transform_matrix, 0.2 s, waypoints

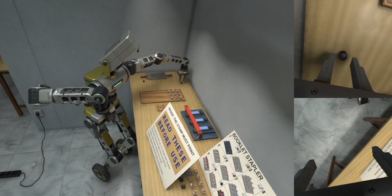R 318 -341 328, 0 0 -100, 0 100 0, 110. L 311 727 37, 0 0 -100, -77 -64 0, 31. Base. Camera 792 -755 1009, -40 67 -63, 85 53 4
right matrix: -1.000 0.000 0.000 0.318 0.000 1.000 0.001 -0.341 0.000 0.001 -1.000 0.328; gripper: 0.110
left matrix: 0.642 -0.767 -0.003 0.311 -0.767 -0.642 -0.001 0.727 -0.001 0.002 -1.000 0.037; gripper: 0.031
base: 0.000 0.000 0.000

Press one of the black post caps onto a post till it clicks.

right matrix: -1.000 -0.001 0.000 0.319 -0.001 1.000 0.001 -0.340 0.000 0.001 -1.000 0.328
left matrix: 0.642 -0.767 -0.003 0.311 -0.767 -0.642 -0.002 0.727 -0.001 0.003 -1.000 0.021
